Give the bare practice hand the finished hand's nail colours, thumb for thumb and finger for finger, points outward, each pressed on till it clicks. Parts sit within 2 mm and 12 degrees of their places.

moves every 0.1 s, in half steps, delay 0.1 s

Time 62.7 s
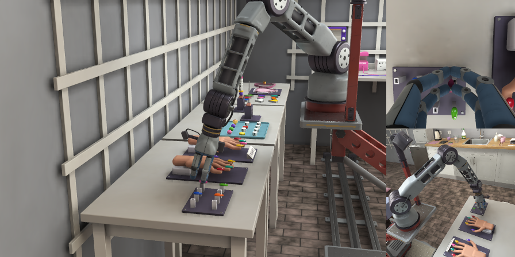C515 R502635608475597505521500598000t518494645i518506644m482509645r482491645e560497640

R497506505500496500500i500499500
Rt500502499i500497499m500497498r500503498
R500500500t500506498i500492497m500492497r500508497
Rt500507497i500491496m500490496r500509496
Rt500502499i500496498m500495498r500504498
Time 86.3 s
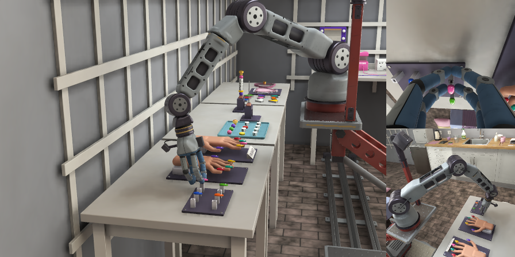C515 R501638610525596487526506596000t518495646i518508646m482513647r482487647e544510652

R498506499508494491500
hold
R500500500
hold
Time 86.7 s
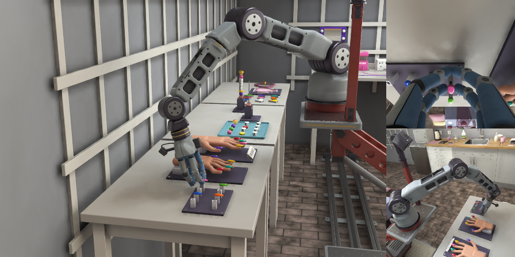C515 R501639610530595492522501597000t518495646i518508646m482513647r482487647e543516650

hold
R500502500
R499504497
R499506497
R500506500
R500508500
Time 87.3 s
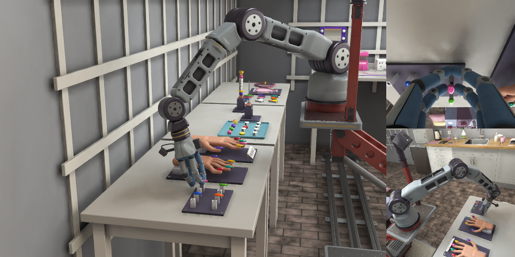C515 R501639610530595492522501597000t518495646i518508646m482513647r482487647e543517649

R500508500
R500508500
R500506500
hold
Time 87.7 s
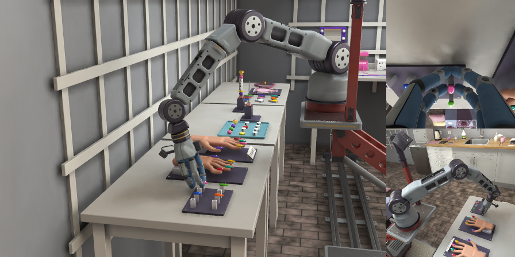C515 R501641610530595492522501597000t518495646i518508646m482513647r482487647e542518649

hold
hold
Rt500501499i500498499m500495498r500505498
Rt500495500i500503500m500499499r500501499
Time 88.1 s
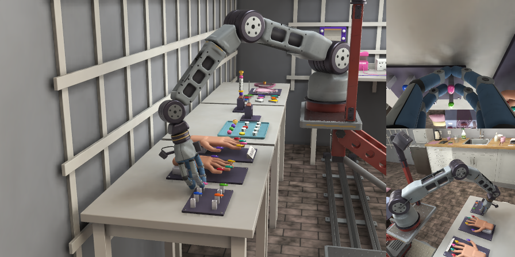C515 R501641610530595492522501597000t518495646i518508646m482513647r482487647e542518649

Rt500488500i500509500m500503499r500496499
Rt500487501i500510501m500504500r500495500
Rm500504500r500495500
Rt500497500i500504500r500497500
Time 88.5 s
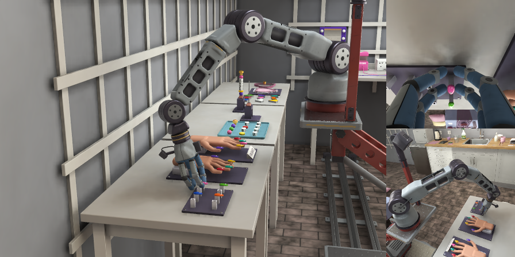C515 R501641610530595492522501597014t518485646i518515646m482516646r482484646e542518649

Ri500501500m500501500r500499500
hold
hold
R500494500
R500488500
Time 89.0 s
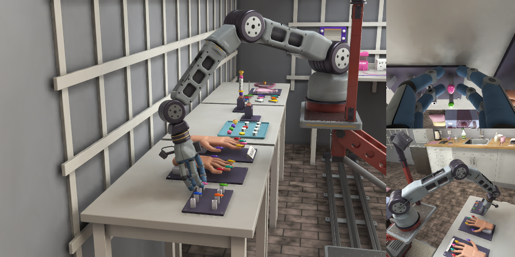C515 R501641610530595492522501597021t518482646i518518647m482518647r482482646e542518649

R500478500
R500474500
R500480500496502502500
R501490503489504505500
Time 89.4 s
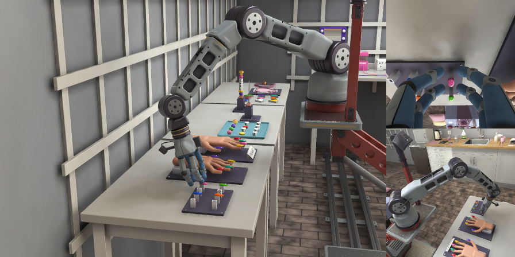C515 R501637610530595492523501597021t518482646i518518647m482518647r482482646e543515650

R501494503484506509500
R502494504479510513500
R502494504479512517500
R503492507480514523500
